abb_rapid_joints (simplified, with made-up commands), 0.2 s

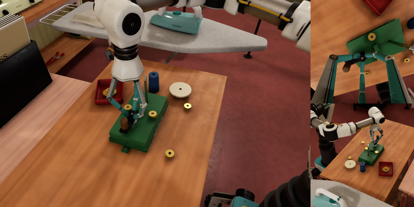R joints 106 20 -93 84 -81 88 23, 558 45 104, -1 5 -100, -76 -65 -3, 17, tips 0 -13 198, 13 8 198, -14 8 199. Torso joints 244. Camera 286 424 598, 32 -64 -70, -90 -44 -1
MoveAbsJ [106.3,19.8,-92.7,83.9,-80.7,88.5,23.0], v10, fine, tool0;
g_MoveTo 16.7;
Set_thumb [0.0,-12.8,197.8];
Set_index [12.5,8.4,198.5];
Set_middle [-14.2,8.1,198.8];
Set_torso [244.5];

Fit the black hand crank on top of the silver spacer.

MoveAbsJ [105.8,19.8,-92.9,84.0,-81.1,88.0,23.1], v30, fine, tool0;
g_MoveTo 1.8;
Set_thumb [0.0,4.2,191.7];
Set_index [-13.8,-5.5,186.5];
Set_middle [13.3,-8.5,185.8];
